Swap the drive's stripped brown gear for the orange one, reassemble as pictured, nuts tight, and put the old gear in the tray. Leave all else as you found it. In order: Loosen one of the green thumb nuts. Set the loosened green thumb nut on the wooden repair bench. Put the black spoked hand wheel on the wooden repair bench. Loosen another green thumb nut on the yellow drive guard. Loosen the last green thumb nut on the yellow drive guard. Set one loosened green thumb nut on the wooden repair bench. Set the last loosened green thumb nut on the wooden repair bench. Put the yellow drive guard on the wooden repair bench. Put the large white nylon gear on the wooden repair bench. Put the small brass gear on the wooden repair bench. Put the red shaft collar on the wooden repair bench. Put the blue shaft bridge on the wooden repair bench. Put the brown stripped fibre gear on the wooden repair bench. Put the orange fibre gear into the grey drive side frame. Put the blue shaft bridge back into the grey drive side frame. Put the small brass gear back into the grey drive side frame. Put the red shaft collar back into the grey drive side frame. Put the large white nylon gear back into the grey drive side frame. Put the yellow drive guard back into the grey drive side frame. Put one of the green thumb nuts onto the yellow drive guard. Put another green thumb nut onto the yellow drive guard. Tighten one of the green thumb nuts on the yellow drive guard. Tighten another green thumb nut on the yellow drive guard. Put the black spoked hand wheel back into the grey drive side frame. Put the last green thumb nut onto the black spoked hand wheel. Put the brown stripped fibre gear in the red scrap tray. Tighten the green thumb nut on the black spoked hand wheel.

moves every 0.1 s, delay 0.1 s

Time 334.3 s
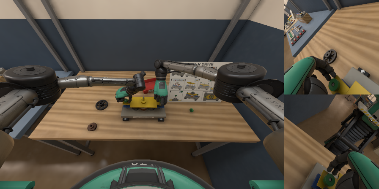C548 R533619346500600500500500400033t515523625i524570625m506571625r490540566l479539560e570547305 L475620346500600500594500466033t515477625i524429625m506429625r490460566l479461560e426548303 E500547

Rt500501500i500495500m500495500 Lt500495500i500505500m500504500
Ri500495500m500495500 Lt500499500i500505500m500504500
Ri500494500m500495500 Li500505500m500504500
Rt500503499i499499499m500499499 Lt500500499i500500499m500504500
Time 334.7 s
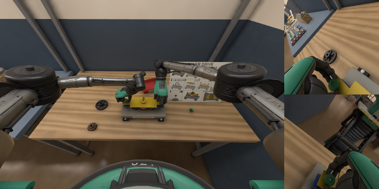C548 R533619346500600500500500400024t515526625i524564626m506565626r490540566l479539560e570547306 L475620346500600500594500466024t515473625i524435626m506434625r490460566l479461560e426548303 E500547

Rt501517495i498493497m500494497r500501498l500500498 Lm500505500
Rt503530489i498488495m500489494r500500497 Lt501490498i499506499m500503499l500500499
Rt504536485i498483494m500484493l501500497 Lt502477493i498512497m500507496r500500497l500500497
Rr500500497l501501497 Lm500507496l501500497
